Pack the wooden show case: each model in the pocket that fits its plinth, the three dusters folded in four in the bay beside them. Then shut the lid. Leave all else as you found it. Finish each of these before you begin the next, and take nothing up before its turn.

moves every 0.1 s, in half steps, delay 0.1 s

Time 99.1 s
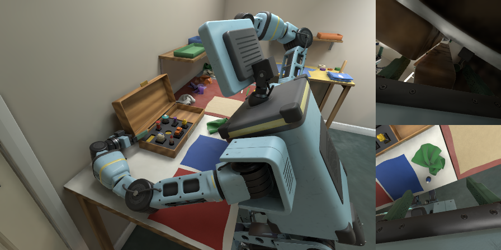C533 R560567484499600500553500585110e633532497 L441634442553510584418531548108e469628344

hold
L502500501
L501500506
L498502510
L496502512
L501502513
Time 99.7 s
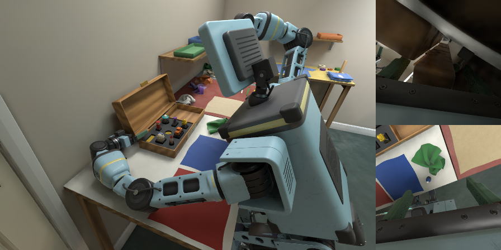C533 R560567484499600500553500585110e633532497 L440634443553510584418531548108e469628346

L502500511
L502500511
L503500510
L506502509
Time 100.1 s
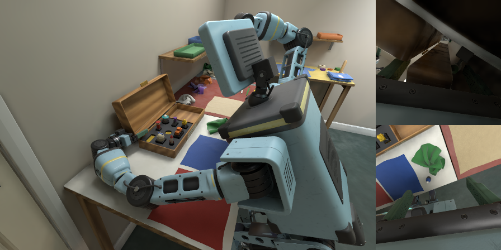C533 R560567484499600500553500585110e633532497 L441634446553510584418531548108e469628348

L508500506
L509498501
L507498497
L506498495
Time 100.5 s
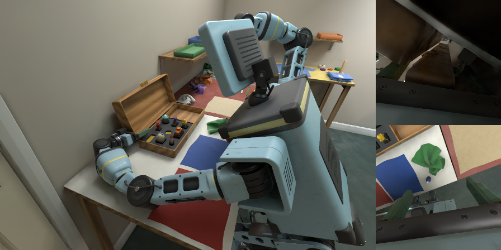C533 R560567484499600500553500585110e633532497 L442634447553510584418531548108e469629347

L506498495
L505500496
L505500496
L505500496
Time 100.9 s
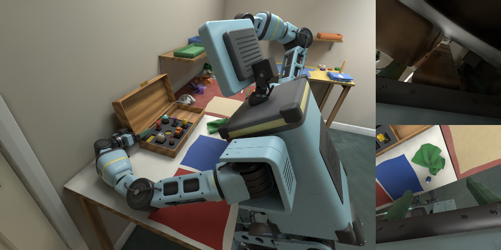C533 R560567484499600500553500585110e633532497 L444634446553510584418531548108e470629345

L505498496
hold
L500500500
hold
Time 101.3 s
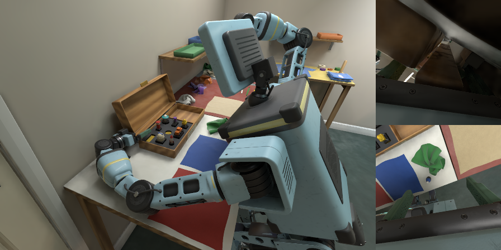C533 R560567484500600500553500585110e633532497 L444634445553510584418531548108e470629344

hold
hold
hold
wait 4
L503500500
